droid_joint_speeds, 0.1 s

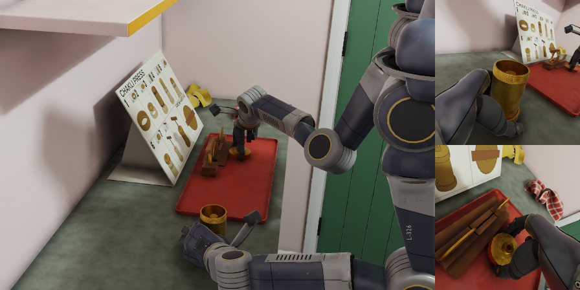R joints -24 34 63 74 -51 -60 37, 520 -410 819, 0 0 -100, 40 -92 0, 62, tips 15 7 124, 24 84 125, 6 84 125, -10 41 66, -21 39 60. L joints -4 -7 10 83 75 -55 -39, 429 51 825, 1 -79 -61, -96 17 -23, 76, tips 15 -1 124, 21 -93 125, 4 -92 125, -12 -93 122, -27 -93 108. Torso joints 638. Base. Camera 121 926 1511, 30 -85 -44, -94 -35 3

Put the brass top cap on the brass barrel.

[0.00, 0.00, 0.00, 0.00, 0.00, 0.00, 0.00, 0.54, 0.010, 0.135, -0.020, 0.001, -0.070, -0.010, 0.000, -0.070, -0.010, 0.000, 0.001, -0.022, 0.008, 0.000, -0.026, 0.00, 0.00, 0.00, 0.00, 0.00, 0.00, 0.00, 0.21, 0.000, 0.000, 0.000, 0.000, 0.000, 0.000, 0.000, 0.000, 0.000, 0.000, 0.000, 0.000, 0.000, 0.000, 0.000, 0.000, 0.000, 0.000, 0.00]
